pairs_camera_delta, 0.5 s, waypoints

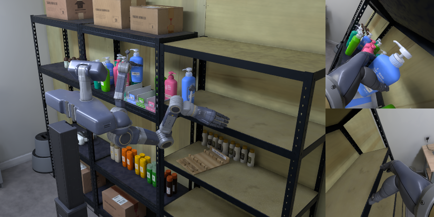R 279 41 1665, 62 22 75, 70 26 -66, 96, tips 15 -12 123, 21 106 124, 4 106 126, -12 106 122, -28 105 102. L -187 -313 2314, 68 -5 73, 72 25 -65, 81, tips 14 2 125, 20 -93 126, 4 -95 126, -14 -95 121, -28 -93 108. Base. Camera 1139, 0 -93 -37

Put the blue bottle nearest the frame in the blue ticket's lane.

R: position x=+0 y=+0 z=-1 rotation rx=+0.1 ry=+0.0 rz=+0.0 thumb thumb_x=+0 thumb_y=+0 thumb_z=+0 index index_x=+0 index_y=+1 index_z=+0 middle middle_x=+0 middle_y=+0 middle_z=+0 ring ring_x=+0 ring_y=+1 ring_z=+0 little little_x=+0 little_y=+1 little_z=-1 | L: position x=+43 y=+50 z=+29 rotation rx=+0.0 ry=+19.1 rz=+7.7 grip=-15 thumb thumb_x=+5 thumb_y=-45 thumb_z=-4 index index_x=+0 index_y=+24 index_z=+0 middle middle_x=+1 middle_y=+10 middle_z=+0 ring ring_x=+1 ring_y=+8 ring_z=+1 little little_x=+0 little_y=-1 little_z=+0 | base forward=+0 left=+0 turn_left=+0.0
